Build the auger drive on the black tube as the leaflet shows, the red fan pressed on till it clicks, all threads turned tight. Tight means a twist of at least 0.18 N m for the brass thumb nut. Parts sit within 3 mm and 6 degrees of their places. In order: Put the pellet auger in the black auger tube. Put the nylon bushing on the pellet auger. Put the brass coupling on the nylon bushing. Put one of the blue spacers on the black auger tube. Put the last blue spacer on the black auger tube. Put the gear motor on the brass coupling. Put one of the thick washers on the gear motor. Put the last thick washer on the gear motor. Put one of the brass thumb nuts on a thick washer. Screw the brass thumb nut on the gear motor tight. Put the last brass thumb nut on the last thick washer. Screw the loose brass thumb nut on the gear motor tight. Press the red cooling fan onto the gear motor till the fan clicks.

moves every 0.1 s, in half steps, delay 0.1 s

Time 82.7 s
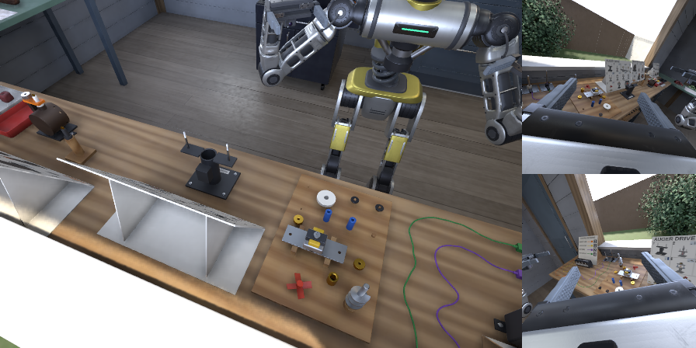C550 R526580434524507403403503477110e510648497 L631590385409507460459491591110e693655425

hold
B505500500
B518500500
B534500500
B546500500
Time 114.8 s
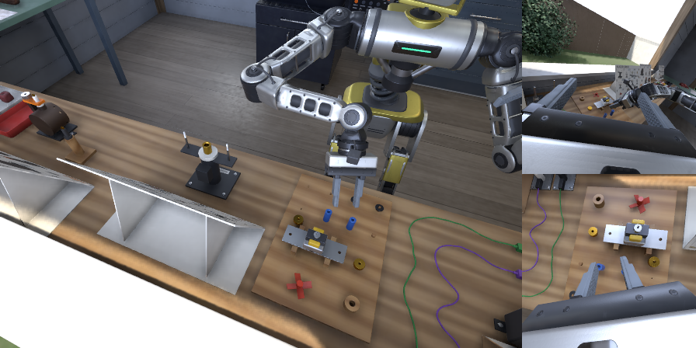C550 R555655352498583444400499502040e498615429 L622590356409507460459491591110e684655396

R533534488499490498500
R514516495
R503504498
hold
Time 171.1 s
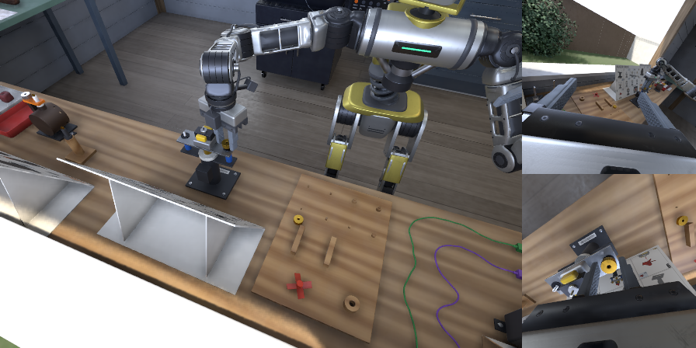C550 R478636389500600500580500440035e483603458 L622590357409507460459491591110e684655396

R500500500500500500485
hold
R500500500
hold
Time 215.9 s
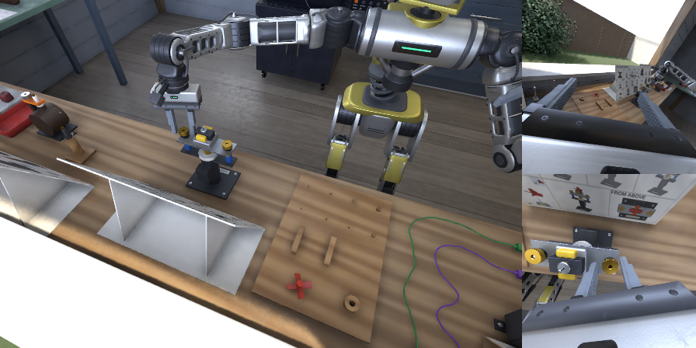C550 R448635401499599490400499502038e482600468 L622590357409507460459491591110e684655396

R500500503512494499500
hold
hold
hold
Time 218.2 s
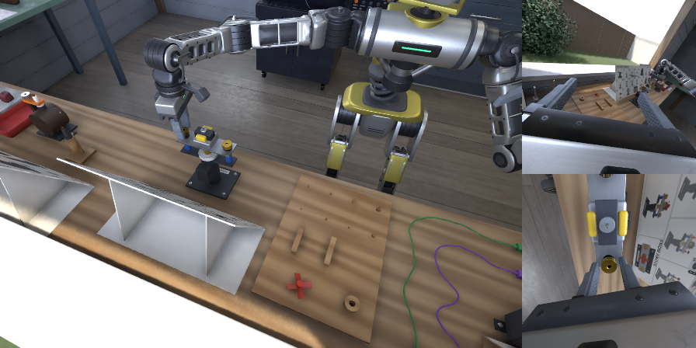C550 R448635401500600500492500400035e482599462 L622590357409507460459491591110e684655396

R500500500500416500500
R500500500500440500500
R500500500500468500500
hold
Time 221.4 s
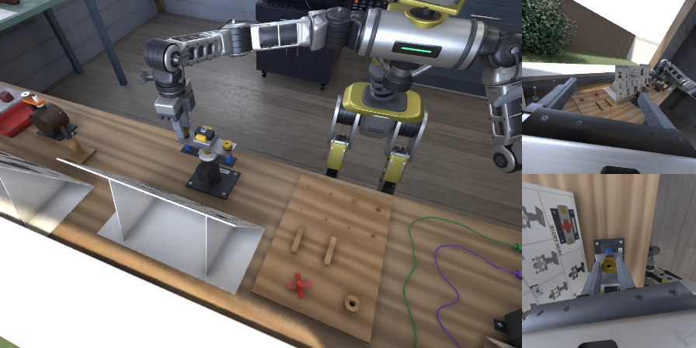C550 R448636401500600500532500595026e482601461 L622590357409507460459491591110e684655396

R500500500500608500500
R500500500500610500500
R500500500500610500500e500496503
R500500500500604500500
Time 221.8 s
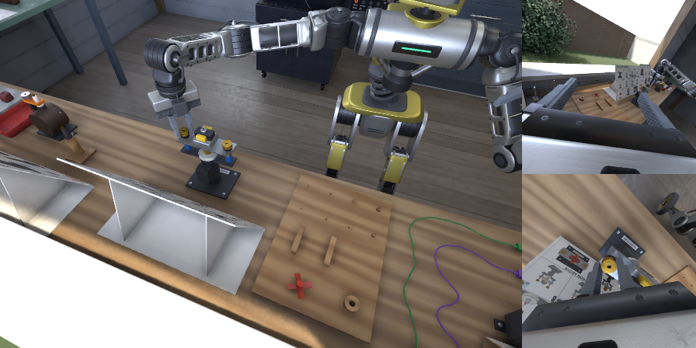C550 R448636401500600500591500540026e483602461 L622590357409507460459491591110e684655396

R500500500500584500500
R500500500500560500500
R500500500500532500500
hold
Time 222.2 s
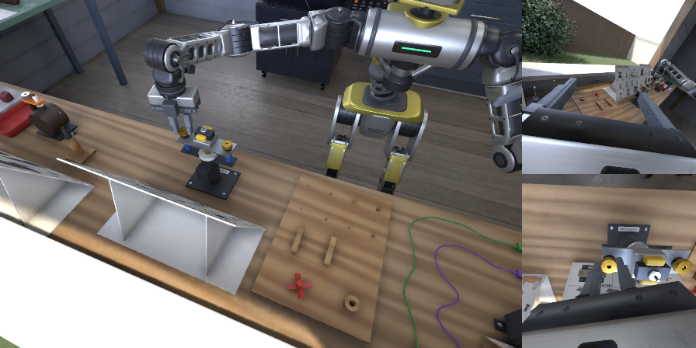C550 R448636401500600500599500485026e482601461 L622590357409507460459491591110e684655396

R500500500500502500500
hold
hold
R500500500500500500510
hold
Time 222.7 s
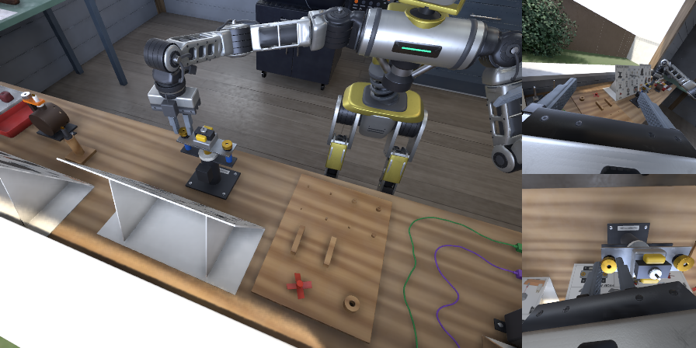C550 R448636401500600500599500483026e482601461 L622590357409507460459491591110e684655396

R500500500500496500500
R500500500500478500500
R500500500500454500500
R500500500500426500500
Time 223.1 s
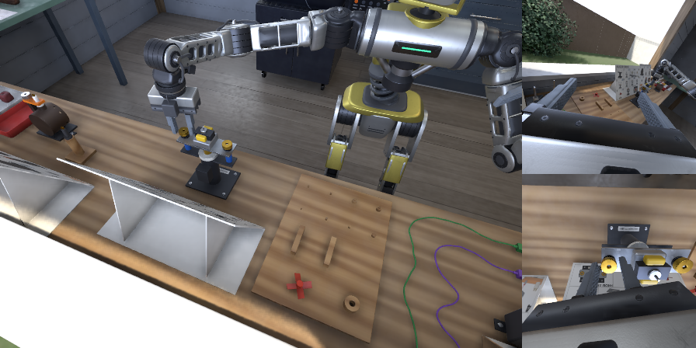C550 R448636401500600500600500490036e482601461 L622590357409507460459491591110e684655396

R500500500500402500500
R500500500500394500500
R500500500500392500500
R500500500500392500500
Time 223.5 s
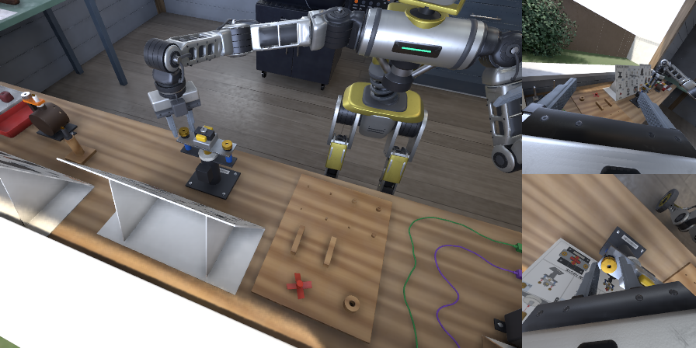C550 R448636401500600500584500555036e482601461 L622590357409507460459491591110e684655396

R500500500500392500500
R500500500500392500500
R500500500500392500500
R500500500500392500500
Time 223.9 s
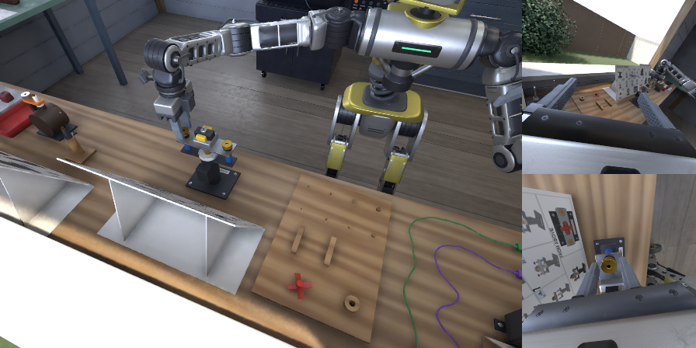C550 R448636401500600500516500599036e482601461 L622590357409507460459491591110e684655396

R500500500500392500500
R500500500500392500500
R498500501500392500500
R498500501500392500500
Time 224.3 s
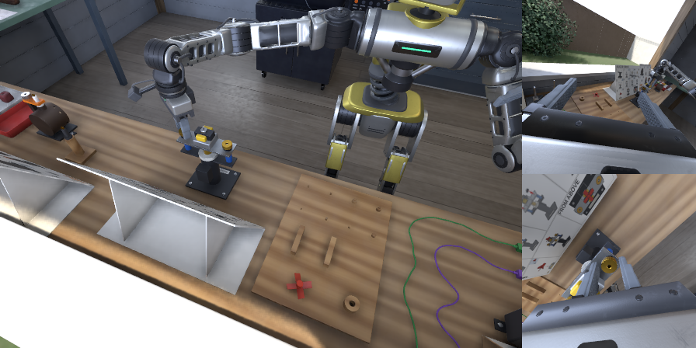C550 R448636401500600501439500579036e482600462 L622590357409507460459491591110e684655396

R500500500499392498500
R502500499499392498500
R500500500500392500500
R500500500500390500500
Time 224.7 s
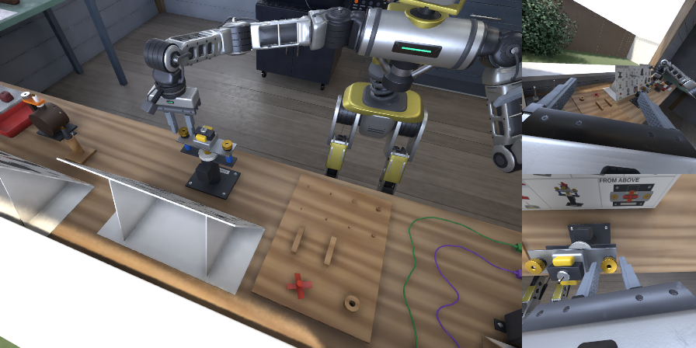C550 R448636401500600500400500508036e482600462 L622590357409507460459491591110e684655396

R500500500500392500500
R500500500500392500500
R500500500500392500500
R500500500500392500500
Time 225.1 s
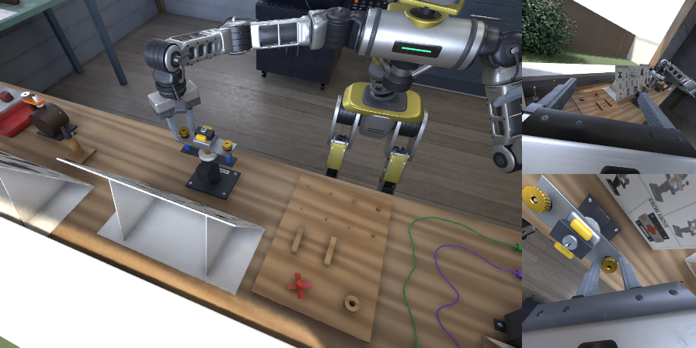C550 R448636401500600500427500432036e482600462 L622590357409507460459491591110e684655396

R500500500502392499500
R500500500502392499500
R500500500500396500500
R500500500500416500500
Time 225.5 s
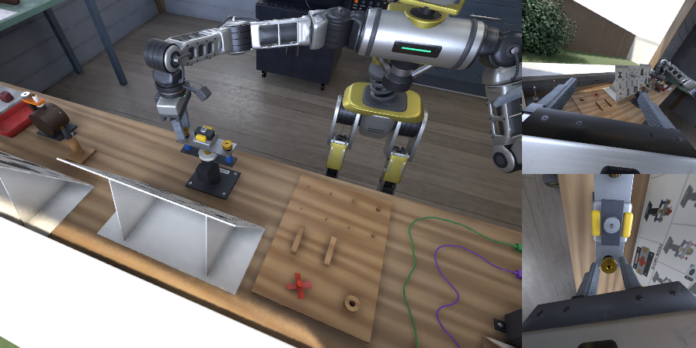C550 R448636401500600501500501400036e482599462 L622590356409507460459491591110e684655396

R500500500500440500500
R500500500500468500500
R500500500500490500500
hold
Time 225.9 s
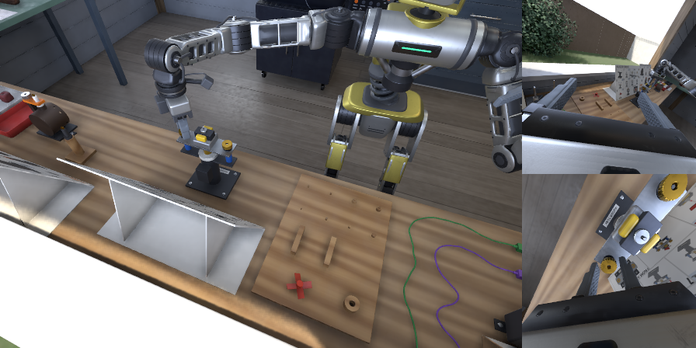C550 R448636401500600500546500411036e482599462 L622590356409507460459491591110e684655396

R500500500500500500484
hold
hold
hold
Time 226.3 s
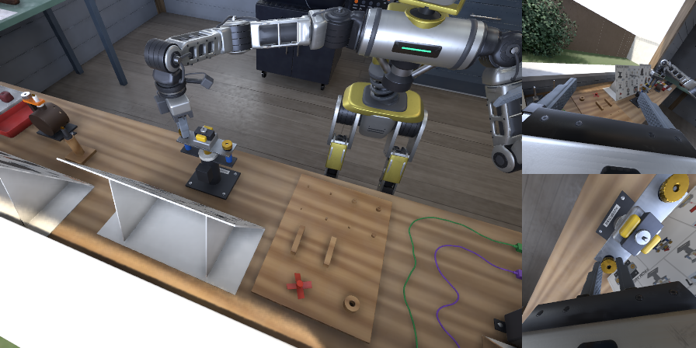C550 R448636401500600500547500412026e482599462 L622590357409507460459491591110e684655396

R500500500500504500500
R500500500500522500500
R500500500500546500500
R500500500500576500500e497494500
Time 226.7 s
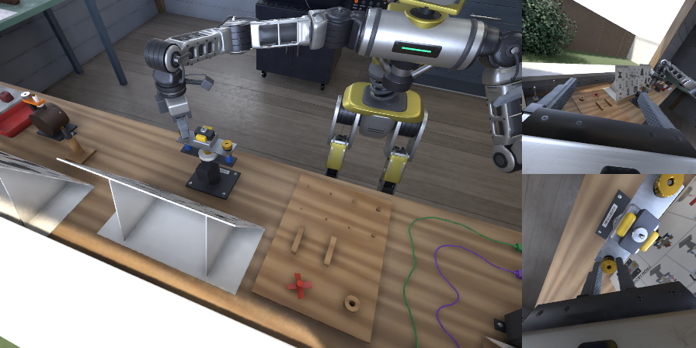C550 R448636401500600500536500407026e482599462 L622590357409507460459491591110e684655396

R500500500500598500500
R500500500500606500500
R500500500500608500500
R500500500500608500500
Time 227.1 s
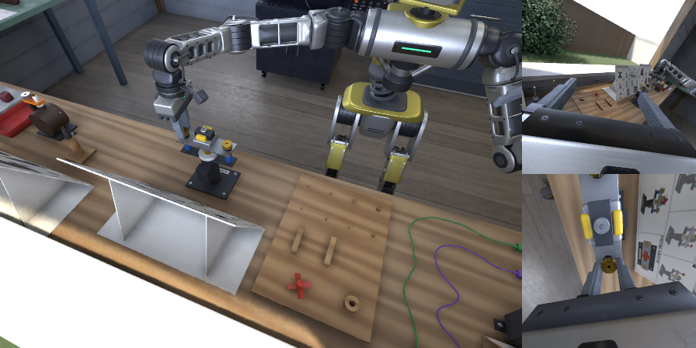C550 R448636401500600500464501407026e482599462 L622590356409507460459491591110e684655396

R500500500500608500500
R500500500500610500500
R500498500501610502500
R500498500501608502500
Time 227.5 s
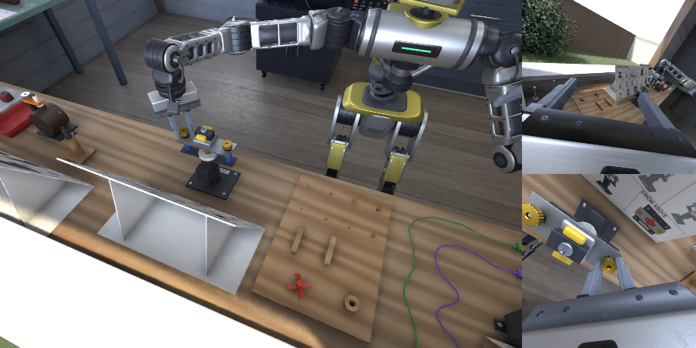C550 R448636401500600500407500464026e482599462 L622590357409507460459491591110e684655396

R500498500500608500500
R500498500500608500500
R500498500501608502500
R500498500501610502500
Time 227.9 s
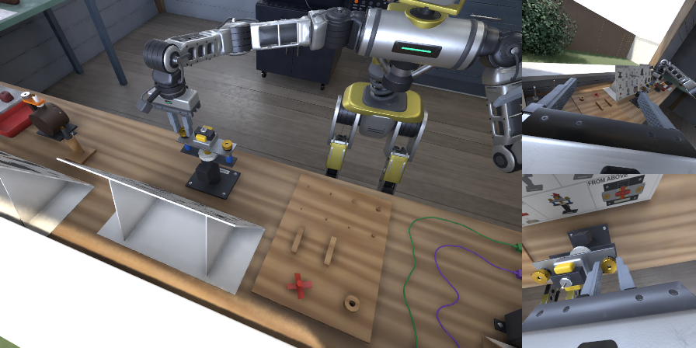C550 R448636401501600501410500544026e482600461 L622590356409507460459491591110e684655396

R500498500501610502500
R500498500501608502500
R500498500501608502500
R500498500501610502500
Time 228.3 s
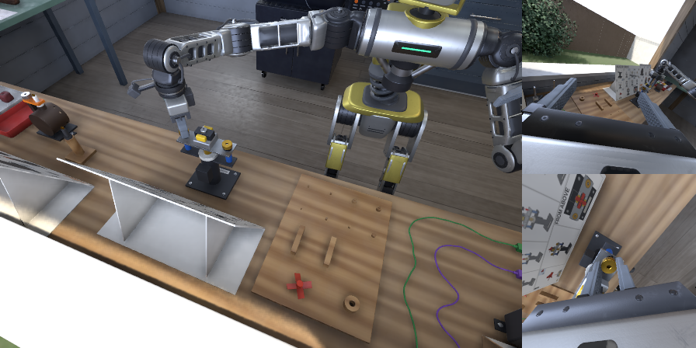C550 R448636401501600501472500596026e482601461 L622590357409507460459491591110e684655396

R500498500500608500500e500496503
R500498500500608500500
R500498500501610502500
R500498500501610502500
